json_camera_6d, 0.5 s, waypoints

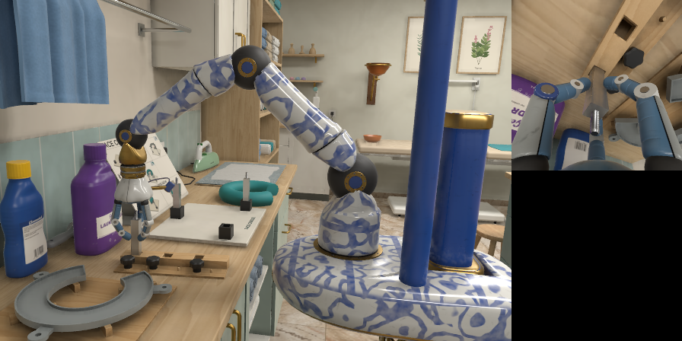R -302 160 1056, -2 98 20, -8 20 -98, 20, tips 0 -18 145, 17 9 146, -15 8 145. Base. Camera 452, 2 -98 -20
{"arm": {"position": [-0.302, 0.160, 1.056], "rotation": [0.997, 0.038, -0.070, -0.076, 0.201, -0.977], "gripper": 0.020, "thumb": [0.000, -0.018, 0.145], "index": [0.017, 0.009, 0.146], "middle": [-0.015, 0.008, 0.145]}, "base": [0.000, 0.000, 0.000]}

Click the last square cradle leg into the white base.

{"arm": {"position": [-0.301, 0.131, 1.051], "rotation": [0.997, 0.039, -0.069, -0.076, 0.201, -0.977], "gripper": 0.004, "thumb": [0.000, -0.010, 0.142], "index": [0.005, 0.003, 0.140], "middle": [-0.004, 0.003, 0.140]}, "base": [0.000, 0.000, 0.000]}
